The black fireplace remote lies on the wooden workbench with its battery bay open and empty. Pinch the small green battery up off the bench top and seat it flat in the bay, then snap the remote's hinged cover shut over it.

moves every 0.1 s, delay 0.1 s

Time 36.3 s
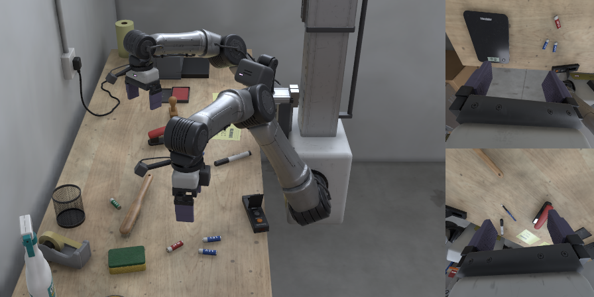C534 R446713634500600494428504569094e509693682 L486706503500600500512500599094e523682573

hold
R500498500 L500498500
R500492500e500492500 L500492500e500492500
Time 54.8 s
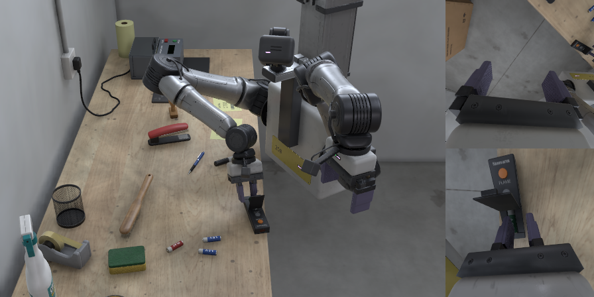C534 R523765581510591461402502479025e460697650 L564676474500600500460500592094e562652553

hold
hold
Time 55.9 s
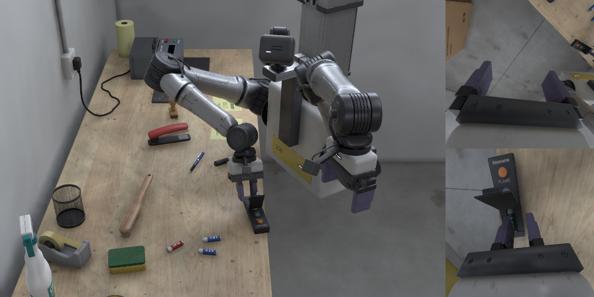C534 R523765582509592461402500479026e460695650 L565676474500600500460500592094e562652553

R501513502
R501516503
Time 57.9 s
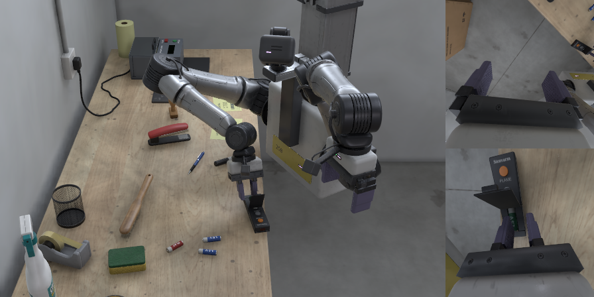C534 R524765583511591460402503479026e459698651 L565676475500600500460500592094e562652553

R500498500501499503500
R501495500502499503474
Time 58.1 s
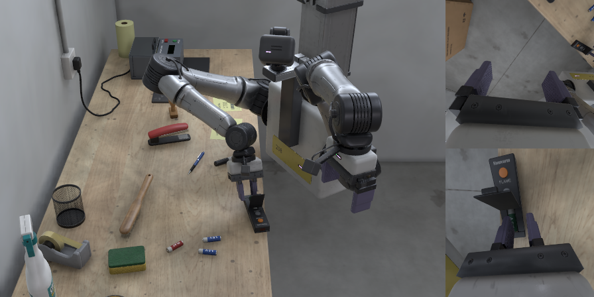C534 R523765583511591460402503479026e459697651 L565676474500600500460500592094e562652553

R503494500502501497500
R504497500503504489500
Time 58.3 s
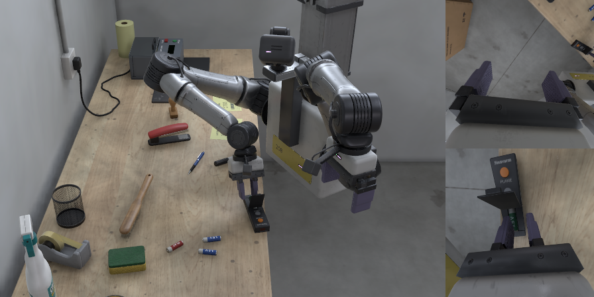C534 R524763583510592462402501479026e460696650 L565676474500600500460500592094e562652553

R504500501503506484500e490515509
R505501501503506483500
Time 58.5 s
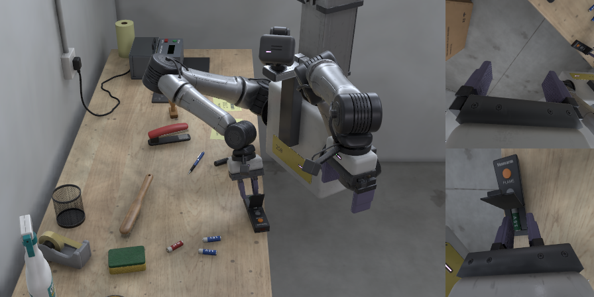C534 R525763583517592464402511482022e459697651 L565676474500600500460500592094e562652553

R505502501503505484500
R505503501503504485500
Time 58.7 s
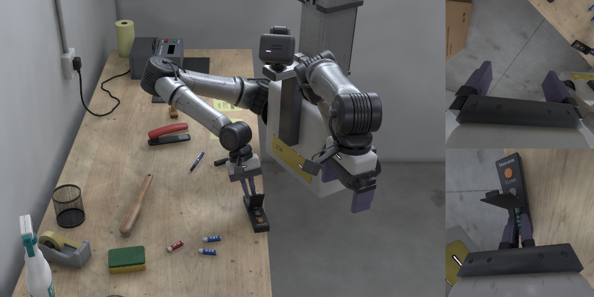C534 R526763583527590465404524487004e457701653 L565676474500600500460500592094e562652553

R503502500502503490500
hold
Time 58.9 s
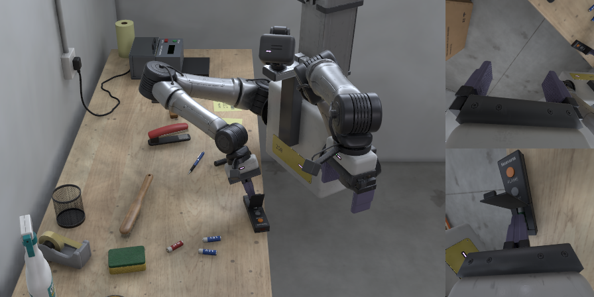C534 R527764583535587466406534490000e454706655 L565676474500600500460500592094e562652553

hold
R502502502500502500500
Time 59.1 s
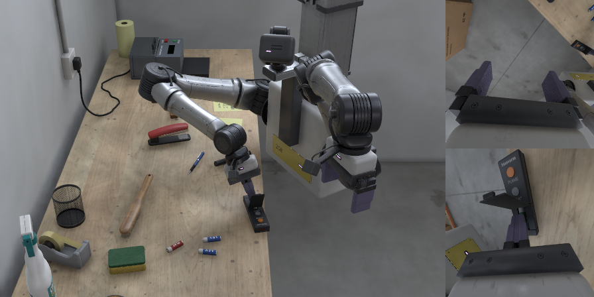C534 R527764583536587466407535491000e454707655 L565676474500600500460500592094e562652553

R504503503500504499500
R504506503
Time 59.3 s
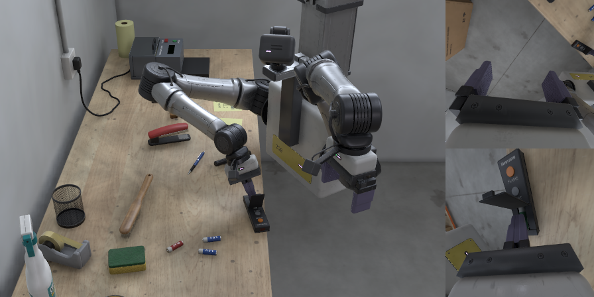C534 R527764584535587466407535493000e454707655 L565676474500600500460500592094e562652553

R502509502500502500500
R501512502
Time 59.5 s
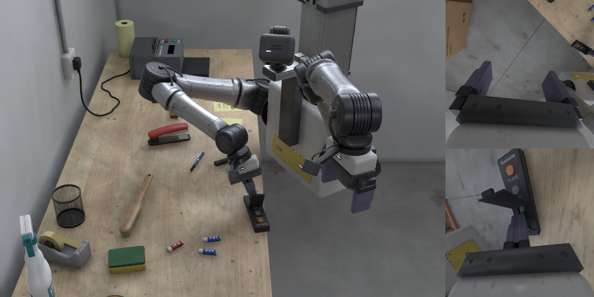C534 R528764584535586464407536494000e454707655 L565676474500600500460500592094e562652553

R502515503501500500500
R502517504
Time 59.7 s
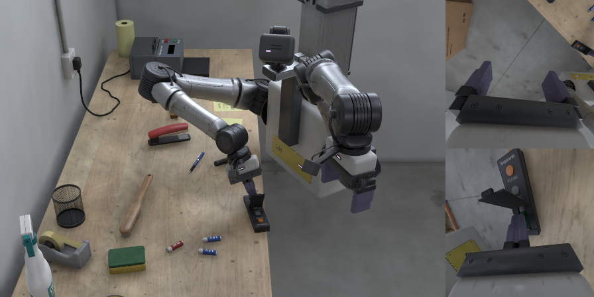C534 R528764584535586464407536495000e454706655 L565676474500600500460500592094e562651553

R502518504
R502519504
